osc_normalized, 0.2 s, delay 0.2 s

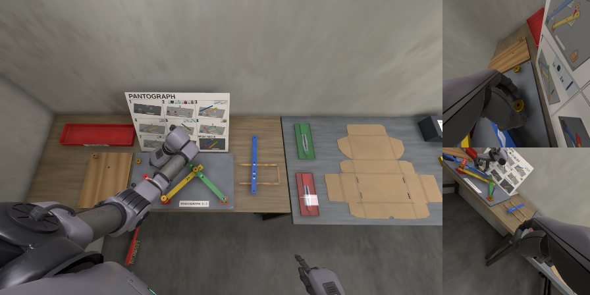R 251 -270 166, 0 0 -100, 70 71 0, 0, tips 33 78 95, 26 110 121, 5 40 64, -11 37 59, -27 36 54. L 304 432 17, -1 -1 -100, 81 -58 0, 35, tips 16 -22 124, 23 -71 125, 5 -72 125, -11 -40 65, -27 -38 58. Base. Head 35 68. Camera 207 33 939, 31 22 -93, 57 -82 0

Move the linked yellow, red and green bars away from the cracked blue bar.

[0.000, 0.000, 0.000, 0.000, 0.000, 0.000, 1.00, 0.000, 0.000, 0.000, 0.000, 0.000, 0.000, 0.000, 0.000, 0.000, 0.000, 0.000, 0.000, 0.000, 0.000, 0.000, 0.000, 0.000, 0.064, 0.000, 0.000, 0.000, 0.27, 0.000, 0.000, 0.000, 0.000, 0.000, 0.000, 0.000, 0.000, 0.000, 0.000, 0.000, 0.000, 0.000, 0.000, 0.000, 0.000, 0.000, 0.000, 0.000, 0.000]
